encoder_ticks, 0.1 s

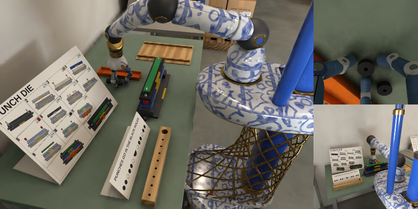R joints -23 67 -45 83 53 53 -57, 600 -43 835, 0 0 -100, 94 34 0, 40, tips 0 -27 146, 25 14 146, -25 14 146. Torso joints 593. Base. Camera 233 854 1530, 15 -73 -66, -98 -20 0
1789,2807,1541,2987,2657,2652,1398,40,0,-27,146,25,14,146,-25,14,146,593,0,0,2048

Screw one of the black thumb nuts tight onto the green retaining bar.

1789,2808,1541,2986,2657,2652,1398,33,0,-23,146,22,13,146,-21,12,146,593,0,0,2048
